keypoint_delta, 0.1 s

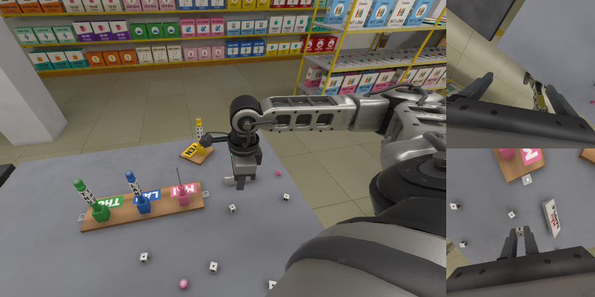R 44 401 330, 0 100 0, -7 0 100, 15. L -506 298 -51, 0 100 0, 77 0 63, 110. Base. Camera 500, 0 65 76, 100 0 0

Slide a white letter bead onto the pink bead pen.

R454473499499499515499499485 L500500500
